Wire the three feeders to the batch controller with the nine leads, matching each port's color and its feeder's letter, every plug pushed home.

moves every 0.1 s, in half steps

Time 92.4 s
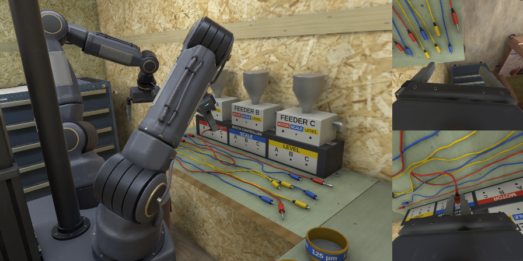C517 R510570496539591515462501593012e504496411 L442564524478593528412494453110e388479478

R437526584502460500500e490534561 L441512563512460500500
R453546581502464500500e494542562 L439512563512460500500
R490570563502472500500e508548551 L443512562510464500500
R521580545502480500500 L445510560510470500500
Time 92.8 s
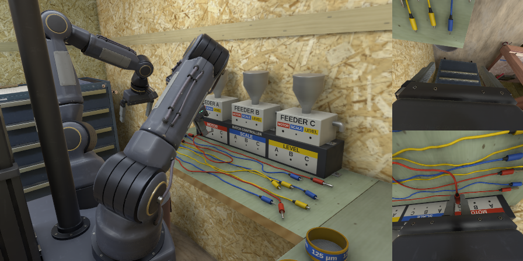C517 R503581511535591524441500581012e503504424 L430567538471592528428498431110e390479479

R538564527502488500500 L455508550508480500500
R533534520 L464506536504490501500
R521512512500498500500 L480502520
L493500505
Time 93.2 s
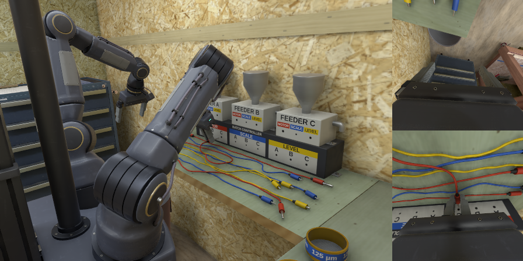C517 R509588516533591526438500579012e506510428 L424568545469591528433500426110e392479479

L500498498
hold
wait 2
L501496496
R501498496 L501496496500498500500
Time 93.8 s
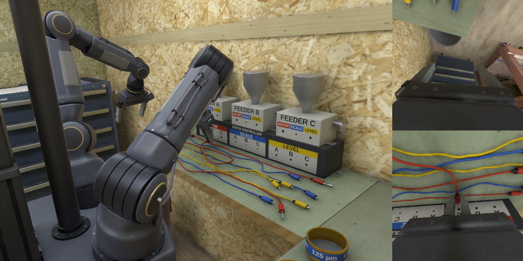C517 R509588516533591526438500579012e506510428 L424568545469591528433500426110e392479479

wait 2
L499498496
hold
R502498500
R505496503
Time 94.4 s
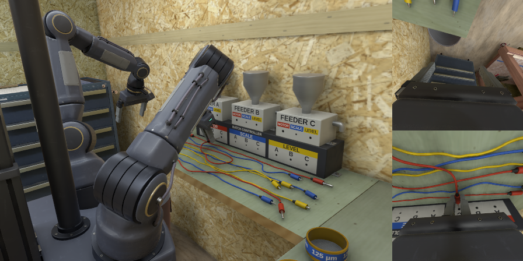C517 R509588516533591526438500579012e506510428 L424568545468591528433500425110e392479479

R509496506
R512496508
R512498508
R512500508
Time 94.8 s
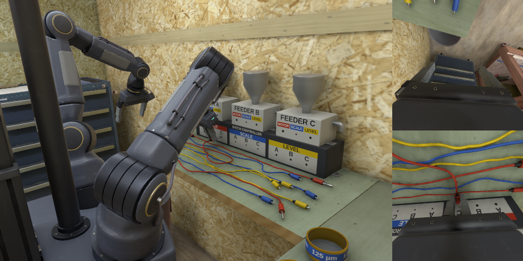C517 R511588517533591526438500579012e507511429 L424568545468591528433500425110e392479479

R512500508
R516498509
R518498511502500500500
R518496511504502497500
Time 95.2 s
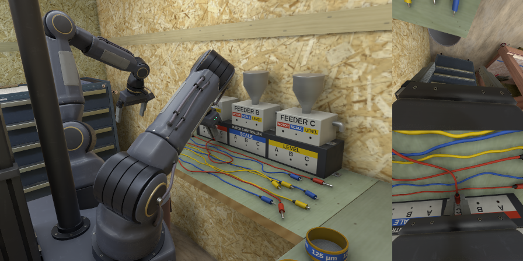C517 R515588520533591526438500579012e507513430 L424568545468591528433500425110e392479479

R518496511
R516496511
R516496509
hold
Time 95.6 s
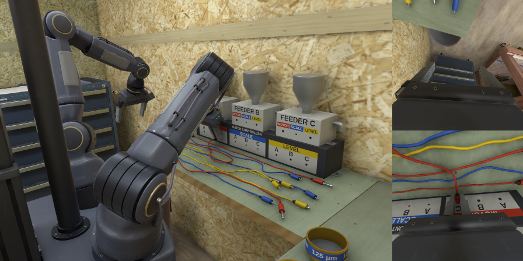C517 R517588522534590526439500579012e507515431 L424568544468591528433500425110e392479479

hold
hold
R509496504
R514496507504500497500
hold
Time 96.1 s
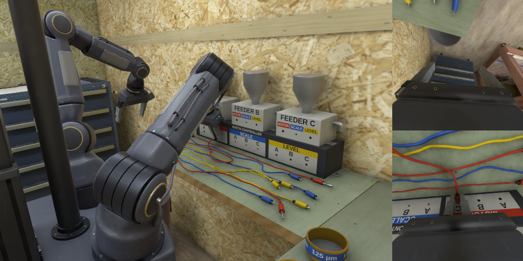C517 R517588522534591526439500579012e507515431 L424568544468591528433500425110e392479479

hold
R509496504504500497500
R506496501502500498510
R504498499
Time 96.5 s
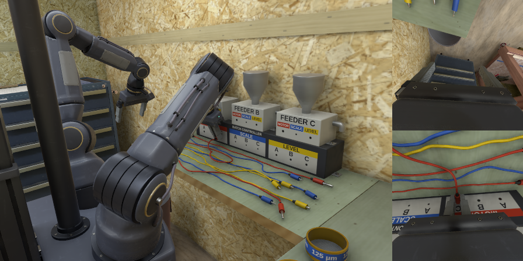C517 R517588522533591525439501579012e507515431 L424568545468591528433500425110e392479480

hold
hold
hold
hold
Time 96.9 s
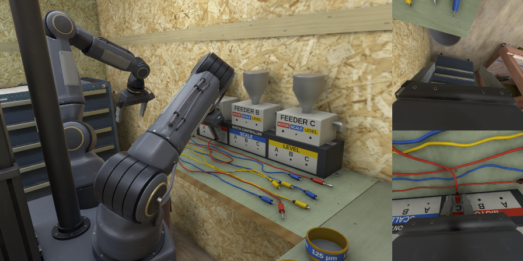C517 R517588522534590526439500579022e507515431 L424568545468591528433500425110e392479480

hold
hold
hold
R487486488
R475472476500502502500
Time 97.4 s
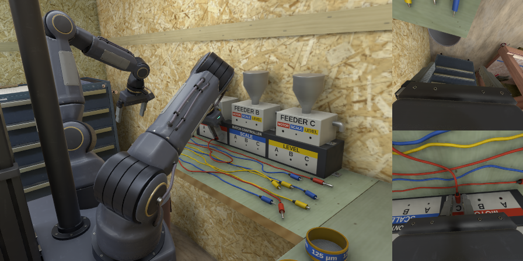C517 R517587521534590526439501579022e507514431 L424568545468591528433500425110e392479479

R463458458501506506500e502464467
R462456440502514510500e508458456
R475458423503522514500
R489464414502530518500
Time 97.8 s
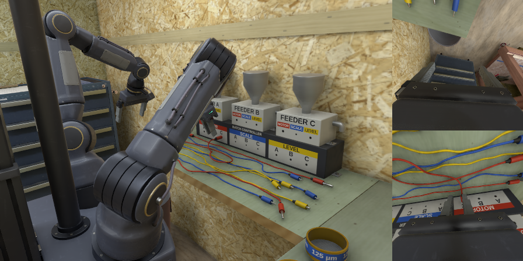C517 R510579510531592525446496584022e508505422 L424568545468591528433500425110e392479479

R516478415502534522500
R537490419503536524500
R552500422503536524500
R555502428503534524500e534496436
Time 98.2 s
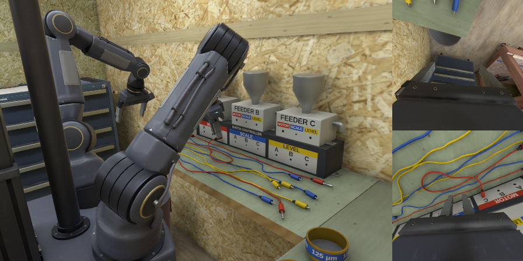C517 R516576494522595520469487594022e513499407 L424568544468591528433500425110e392479480

R557504430503534524500e534500436
R557504430500534522500e529500439
R559502429502536522500e523498440
R559502429502536522500e522500438
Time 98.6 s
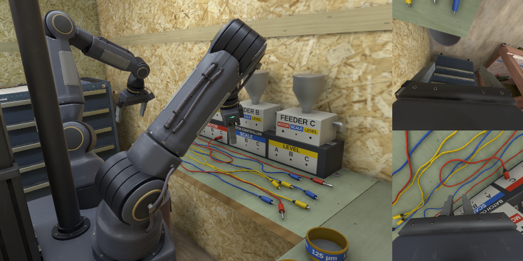C517 R528577480511598518496483598022e519498394 L424568545468591528433500425110e392479479

R558502431502534522500
R558504431503534524500
R558502431503534524500
R560502431502536522500
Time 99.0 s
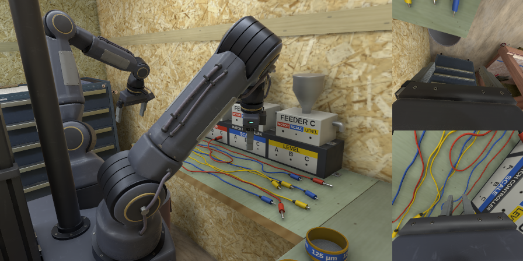C517 R540578466498598519524482596022e522499382 L424568544468591528433500425110e392479479

R558502433502534522500
R556504432502534522500
R556502434502534522500
R558502433502536522500e514516458
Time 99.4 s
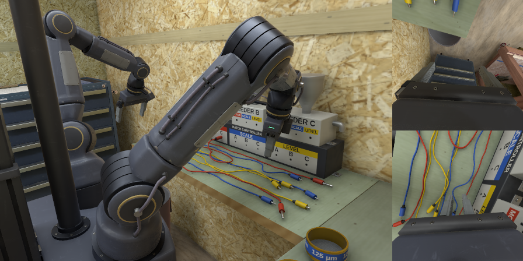C517 R552579452488597522549486586022e524500372 L424568544468591528433500425110e392479479

R558502433502534522500e517520460
R560502431502534522500
R560502433502534522500
R559506439502532520500
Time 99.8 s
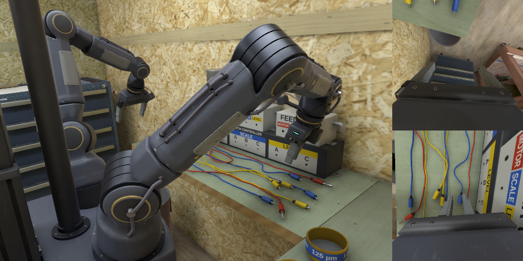C517 R564579439479594528570494571022e526504365 L424568544468591528433500425110e392479479

R567514448503524516500
R570520460502516510500
R560526482501508504500
R542524504
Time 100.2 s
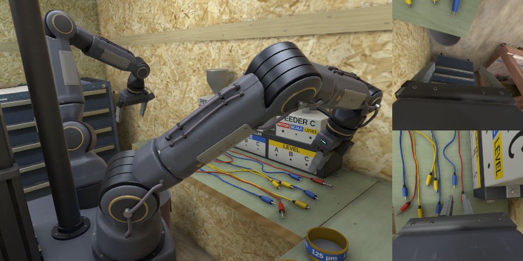C517 R577583431475591532579499562022e532511364 L424568544468591528433500425110e392479479

R520516510500500500500
hold
hold
hold
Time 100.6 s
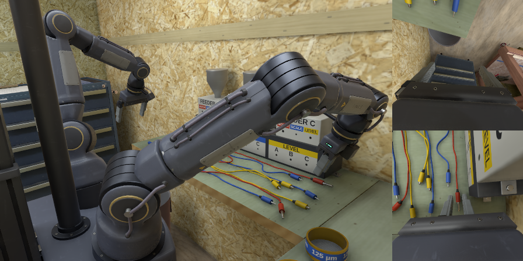C517 R580585432475591532579500562022e534514366 L424568544468591528433500425110e392479479

hold
R498498500
hold
R496498501
hold
R498498500
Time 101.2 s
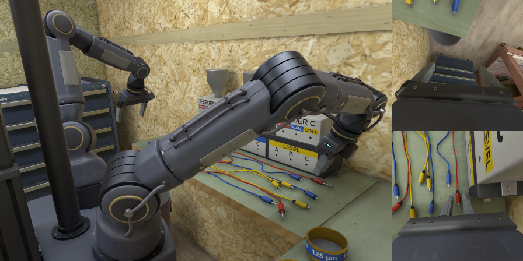C517 R580585432475591532579500561022e534514366 L424568544468591528433500425110e392479479

hold
hold
R500506500
R500514500
R500518500
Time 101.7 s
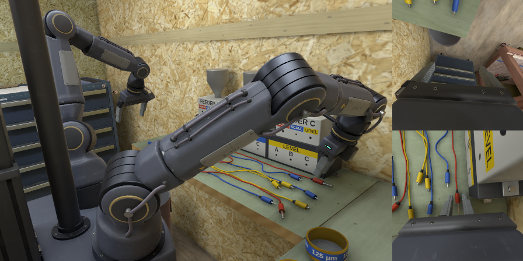C517 R580587433475591532579500562022e535514367 L424568544468591528433500425110e392479479

R498518498
R498518498498502500500e507514496
R498518498e507514496
R498518500e506510499
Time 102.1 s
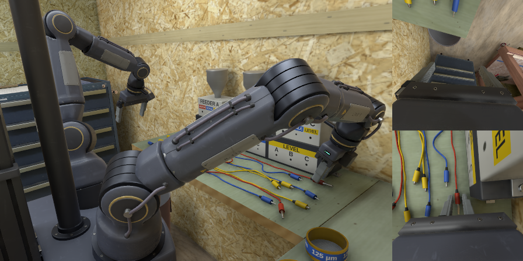C517 R580591432475592532579500561022e536516366 L424568544468591528433500425110e392479479

R500516498
R500510498
hold
R498500500
R498498500502500500478
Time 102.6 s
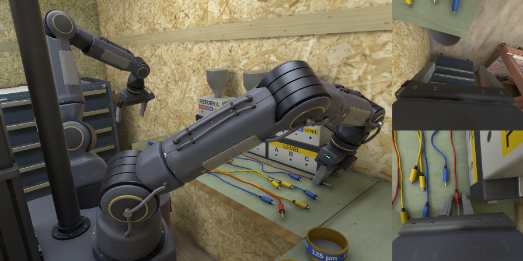C517 R580593432475592532579500561022e536517366 L424568544468591528433500425110e392479480

hold
hold
hold
hold
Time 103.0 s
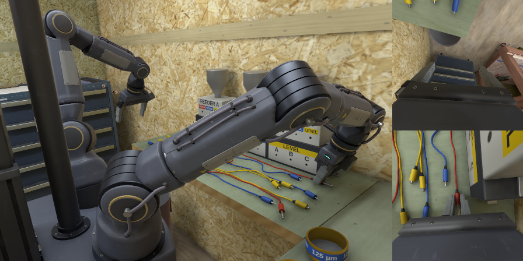C517 R580593432475591532579500561012e536517366 L424568544468591528433500425110e392479479

hold
hold
hold
R495486497
R493476493
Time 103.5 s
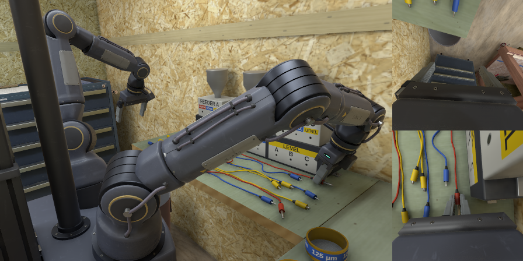C517 R580592432475591532579500561012e536517366 L424568544468591528433500425110e392479479

R483476487
R474486481
R467496476498500500500
R469504478
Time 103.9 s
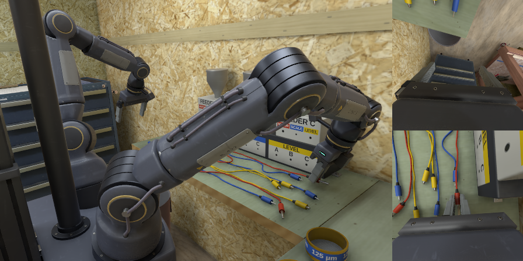C517 R575590428475592532579500561012e533512362 L424568544468591528433500425110e392479480

R480514483
R488522490
R495516497
R498506498500500500510
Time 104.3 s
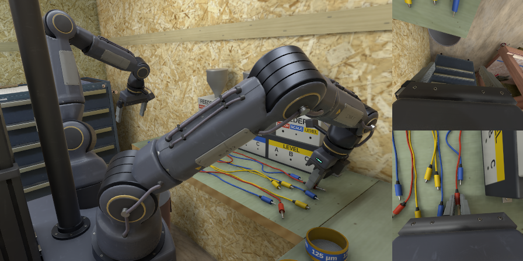C517 R573593427475592532579500561012e532511360 L424568544468591528433500425110e392479480

R500500498500500500509
R498500498
hold
hold
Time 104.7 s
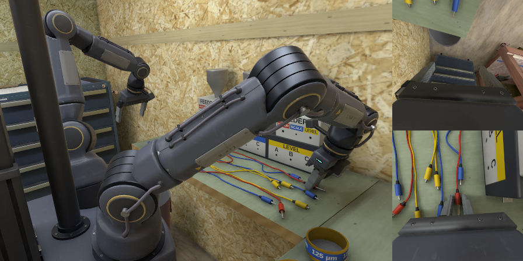C517 R573593427475592532579501561021e532511360 L424568544468591528433500425110e392479480

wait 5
R498498500500500498500
R500496500492500491500
R500496500483500485500
R498496500476500482500
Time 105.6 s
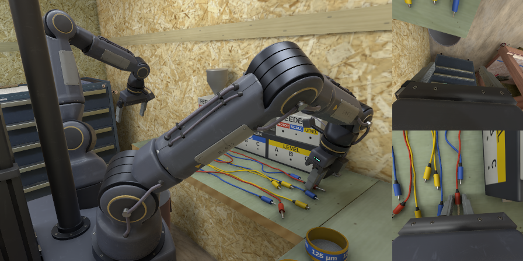C517 R573593427480594526579500561021e530509362 L424568544468591528433500425110e392479480

R498500500476500480500
R498500500476500480500
R498500498476500482500
R498500498476500482500
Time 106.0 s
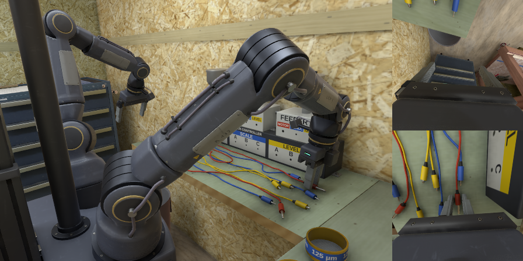C517 R573593427493599510579500561021e527504369 L424568544468591528433500425110e392479480

R500500498476500482500e492490530
R500498500476500480500
R498498500476500482500
R498496500476500482500
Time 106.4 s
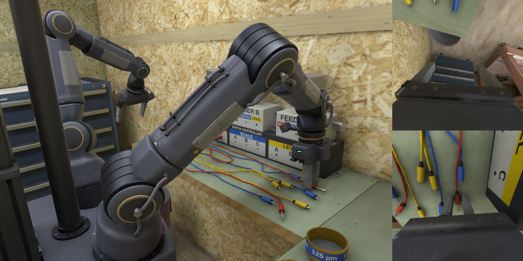C517 R573593427506600492579500561021e525502376 L424568544468591528433500425110e392479479

R498496498476500482500
R498496498476498480500
R498496498476500480500
R500496500476500482500
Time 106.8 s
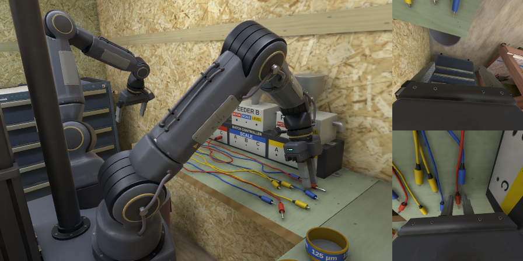C517 R573593427518595476579500561021e523500383 L424568544468591528433500425110e392479479

R500496500478500482500
R500498498486500489500
R498498498
hold
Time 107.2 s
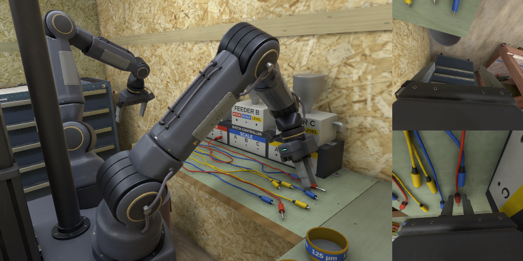C517 R573593427526590465579500561021e522500389 L424568544468591528433500425110e392479479

hold
R500502498502500500500
R501506496502500502479
hold
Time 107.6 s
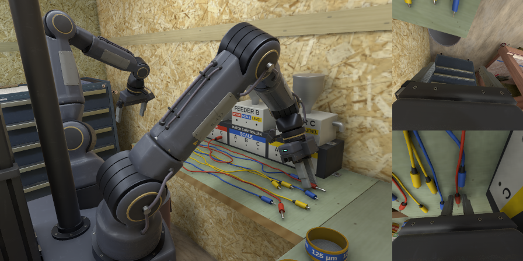C517 R573593427525591466579500561021e522500389 L424568544468591528433500425110e392479479

hold
hold
hold
hold
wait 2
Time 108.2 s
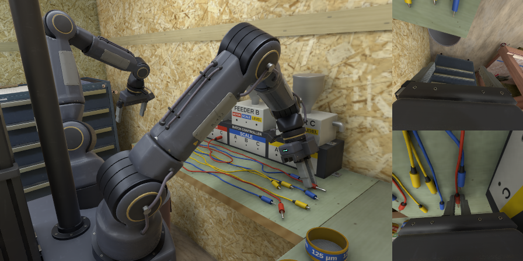C517 R573593427525591467579500561012e523501389 L424568544468591528433500425110e392479480

R498482498 L496498503
R495458503500498500500 L495496505
R485428515502494500500e481478485 L493496505
R473410530500490500500e473474489 L493496505
